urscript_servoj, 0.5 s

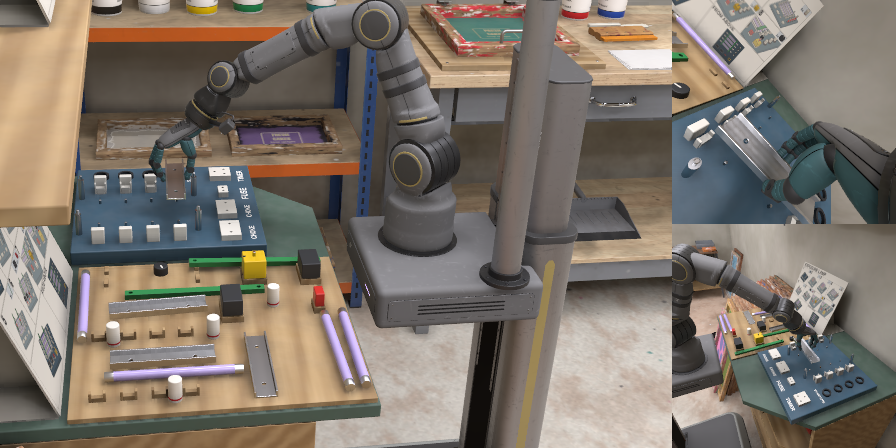R joints 51 18 26 107 21 25 -45, 509 -167 114, 0 0 -100, 100 0 0, 31, tips 13 16 104, 17 60 105, 3 60 106. Torso joints 524. Base. Camera 566 1672 969, -18 -87 -46, -98 18 5
servoj([0.8826, 0.3202, 0.4467, 1.8614, 0.3672, 0.4367, -0.7864])
rq_move(157)
set_thumb([0.013, 0.016, 0.104])
set_index([0.017, 0.060, 0.105])
set_middle([0.003, 0.060, 0.106])
set_torso([0.524])
set_base([0.000, 0.000, 0.0000])

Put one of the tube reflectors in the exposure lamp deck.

servoj([0.8842, 0.3231, 0.4469, 1.8584, 0.3681, 0.4374, -0.7891])
rq_move(203)
set_thumb([0.013, 0.030, 0.101])
set_index([0.017, 0.052, 0.103])
set_middle([0.003, 0.055, 0.104])
set_base([-0.001, -0.001, -0.0017])
